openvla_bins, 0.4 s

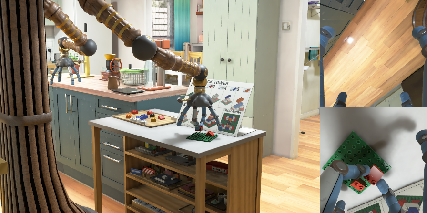R 204 103 1994, 0 98 19, 48 -17 86, 26, tips 0 -23 177, 116 0 177, 0 22 176, -116 0 177. L -683 -182 2767, 0 98 19, 64 14 -76, 195, tips 0 110 179, 110 0 179, 0 -110 179, -110 0 179. Base. Camera 529, 0 -98 -19

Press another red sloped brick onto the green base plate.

128 140 131 128 128 128 14 128 128 128 128 128 128 128 128 128 128 128 128 128 128 128 128 128 128 255 128 128 128 128 128 128 128 128 128 128 128 128 128 128 128
